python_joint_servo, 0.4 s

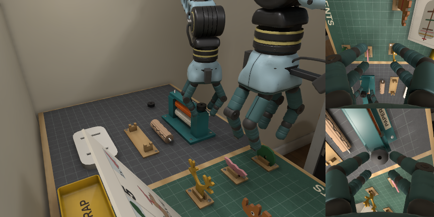R joints 71 27 -103 109 67 -76 -86, 357 -45 109, 0 0 -100, -99 12 0, 32, tips 18 -24 131, 19 24 131, -19 23 131, -19 -23 131. L joints 45 62 -62 134 -114 93 85, 337 202 191, 0 0 -100, 94 33 0, 39, tips 18 28 131, 19 -27 131, -19 -28 131, -19 28 131. Torso joints 814. Base. Camera 534 510 411, -11 -88 -46, -99 14 -3
right.servo_j([1.246, 0.472, -1.796, 1.899, 1.164, -1.325, -1.507])
right.gripper.move(0.032)
right.move_thumb(0.018, -0.024, 0.131)
right.move_index(0.019, 0.024, 0.131)
right.move_middle(-0.019, 0.023, 0.131)
right.move_ring(-0.019, -0.023, 0.131)
left.servo_j([0.779, 1.088, -1.091, 2.332, -1.986, 1.630, 1.486])
left.gripper.move(0.039)
left.move_thumb(0.018, 0.028, 0.131)
left.move_index(0.019, -0.027, 0.131)
left.move_middle(-0.019, -0.028, 0.131)
left.move_ring(-0.019, 0.028, 0.131)
torso.move(0.814)
base.move(0.000, 0.000, 0.000)

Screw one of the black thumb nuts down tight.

right.servo_j([1.348, 0.471, -1.919, 1.966, 1.195, -1.247, -2.380])
right.gripper.move(0.022)
right.move_thumb(0.019, -0.019, 0.131)
right.move_index(0.019, 0.019, 0.131)
right.move_middle(-0.019, 0.019, 0.131)
right.move_ring(-0.019, -0.019, 0.131)
left.servo_j([0.778, 1.087, -1.091, 2.331, -1.987, 1.628, 1.485])
left.move_thumb(0.019, 0.028, 0.131)
left.move_index(0.019, -0.028, 0.131)
